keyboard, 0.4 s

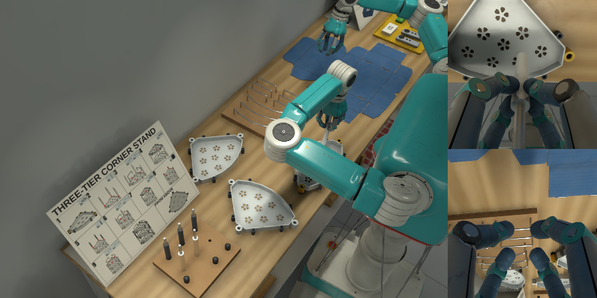R 384 1069 1353, -21 95 -22, 6 -22 -97, 25, tips 0 -19 123, 19 0 123, 0 19 123, -19 0 123. L 340 1084 989, 1 100 0, -11 0 99, 11, tips 0 11 123, 13 0 123, 0 -13 123, -11 0 123. Camera 1268, 0 77 63, 100 0 0

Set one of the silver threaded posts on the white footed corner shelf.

L> d60 f2 w53 x11 thumb 0 -1 0 index -1 0 -1 middle -1 1 -1 ring 1 0 -1
